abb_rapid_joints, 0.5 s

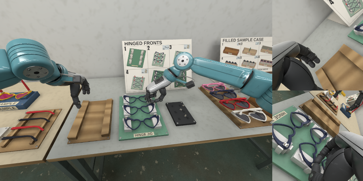R joints 106 47 -86 88 114 -66 -45, 578 -176 43, 0 0 -100, 15 99 0, 0, tips 18 37 106, 19 52 108, 7 44 63. L joints 116 39 -85 107 69 -79 60, 593 130 113, -1 0 -100, -99 17 1, 71, tips 15 -4 124, 21 -90 126, 4 -90 126. Torso joints 149. Base. Camera 228 -18 394, 79 -16 -60, -20 -98 0
T_ROB_R: MoveAbsJ [105.5,46.9,-85.7,87.8,114.4,-66.1,-45.0], vmax, fine, tool0;
T_ROB_R: g_MoveTo 0.0;
T_ROB_R: Set_thumb [17.6,36.8,106.4];
T_ROB_R: Set_index [19.0,51.6,108.4];
T_ROB_R: Set_middle [6.9,44.2,62.9];
T_ROB_L: MoveAbsJ [115.7,39.1,-85.4,107.3,68.5,-79.1,60.4], vmax, fine, tool0;
T_ROB_L: g_MoveTo 70.5;
T_ROB_L: Set_thumb [14.9,-4.1,124.4];
T_ROB_L: Set_index [21.1,-89.7,125.7];
T_ROB_L: Set_middle [3.7,-89.6,125.7];
Set_torso [148.6];
Set_base [0.0,0.0,0.0];

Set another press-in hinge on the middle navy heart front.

T_ROB_R: MoveAbsJ [103.8,46.6,-84.7,86.6,115.5,-64.6,-46.5], vmax, fine, tool0;
T_ROB_R: g_MoveTo 0.5;
T_ROB_R: Set_thumb [17.8,42.1,103.7];
T_ROB_R: Set_index [20.2,46.3,104.8];
T_ROB_R: Set_middle [6.9,44.2,62.8];
T_ROB_L: g_MoveTo 70.8;
T_ROB_L: Set_thumb [14.9,-4.0,124.4];
T_ROB_L: Set_index [21.1,-89.9,125.7];
T_ROB_L: Set_middle [3.7,-89.8,125.7];
Set_base [0.0,0.1,0.0];
